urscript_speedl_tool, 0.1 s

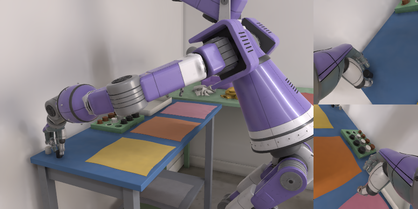R 79 361 1449, 0 100 0, -100 0 -5, 50, tips 15 15 124, 23 79 125, 6 79 125, -10 40 66. L -373 455 1008, 0 100 0, 61 0 -79, 31, tips 15 -24 124, 24 -70 126, 6 -70 126, -10 -40 66. Base. Camera 484, -1 27 96, 100 2 0

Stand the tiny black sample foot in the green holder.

speedl(in_tool([0.000, 0.000, 0.000, 0.00, 0.00, 0.00]), a=5) # right
rq_move(123) # right
set_thumb([0.000, 0.000, 0.000]) # right
set_index([0.000, 0.000, 0.000]) # right
set_middle([0.000, 0.000, 0.000]) # right
set_ring([0.000, 0.000, 0.000]) # right
speedl(in_tool([0.000, 0.000, 0.000, 0.00, 0.00, 0.00]), a=5) # left
rq_move(198) # left
set_thumb([0.001, -0.012, 0.000]) # left
set_index([0.000, 0.017, 0.000]) # left
set_middle([0.000, 0.016, 0.000]) # left
set_ring([0.000, 0.000, 0.000]) # left
set_base([0.000, 0.000, 0.00])
